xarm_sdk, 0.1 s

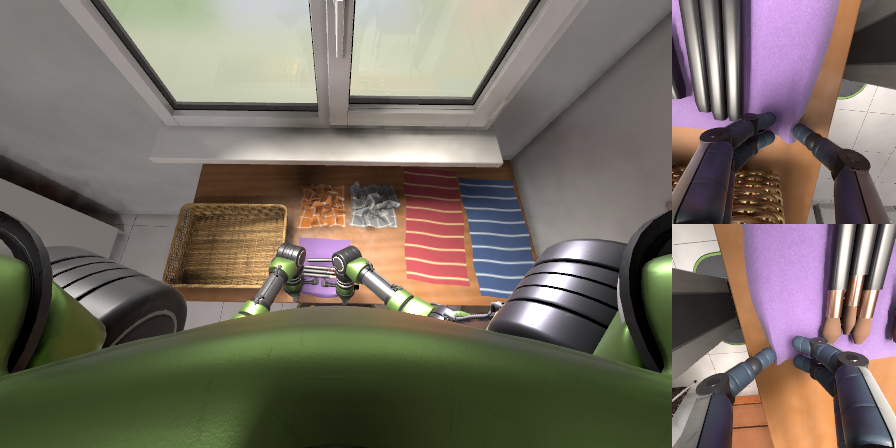R 199 -33 20, 0 -1 -100, 100 -4 0, 18, tips 0 -18 145, 12 17 146, -12 17 146. L 213 147 19, 0 1 -100, -100 4 0, 18, tips 0 18 146, 12 -17 147, -12 -17 147. Base. Head 0 69. Camera 87 0 1027, 36 0 -93, 0 -100 0
right.set_servo_cartesian([199.2, -33.3, 20.3, -179.8, 0.4, 87.7])
right.set_gripper_position(123)
right.move_thumb(0.0, -18.5, 145.0)
right.move_index(11.5, 16.9, 146.4)
right.move_middle(-11.5, 16.8, 146.0)
left.set_servo_cartesian([213.3, 147.0, 19.5, -179.8, 0.5, -92.6])
left.set_gripper_position(122)
left.move_thumb(0.0, 18.2, 145.8)
left.move_index(11.5, -17.1, 146.8)
left.move_middle(-11.5, -16.9, 146.5)
base.move(0.0, 0.0, 0.0)
head.move(0.0, 68.7)

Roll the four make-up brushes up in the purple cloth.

right.set_servo_cartesian([199.4, -33.1, 20.4, -179.8, 0.4, 87.7])
right.set_gripper_position(134)
right.move_thumb(0.0, -19.6, 145.6)
right.move_index(11.5, 18.0, 146.7)
right.move_middle(-11.5, 18.8, 146.1)
left.set_servo_cartesian([213.5, 146.8, 19.6, -179.8, 0.4, -92.6])
left.set_gripper_position(137)
left.move_thumb(0.0, 19.2, 145.8)
left.move_index(11.5, -18.2, 146.5)
left.move_middle(-11.5, -19.2, 146.8)
base.move(0.1, 0.0, 0.0)
